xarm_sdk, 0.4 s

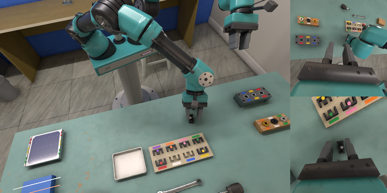R 724 67 51, 48 -28 -83, -50 -87 0, 37. L 661 267 290, 62 -39 -68, -38 -91 17, 28. Camera 953 -221 663, -56 20 -80, 45 89 -9
right.set_servo_cartesian([723.7, 67.3, 50.5, -180.0, -33.8, -29.9])
right.set_gripper_position(337)
left.set_servo_cartesian([661.4, 267.2, 289.9, 165.7, -45.5, -12.6])
left.set_gripper_position(252)

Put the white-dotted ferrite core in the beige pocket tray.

right.set_servo_cartesian([723.4, 64.0, 32.8, -180.0, -33.8, -29.9])
right.set_gripper_position(247)
left.set_servo_cartesian([661.5, 267.1, 289.9, 165.7, -45.5, -12.6])
